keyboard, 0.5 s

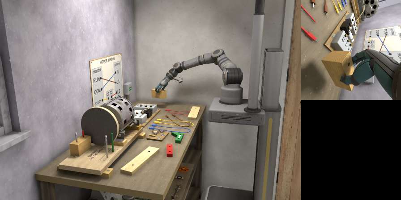R 59 479 2067, -41 84 35, -66 0 -76, 39, tips 13 14 104, 17 65 105, 4 66 105. Base. Camera 612, -1 26 97, 100 2 0

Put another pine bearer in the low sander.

> a15 r106 s5 e19 x15 thumb 1 4 -1 index 0 -2 0 middle 0 -1 0
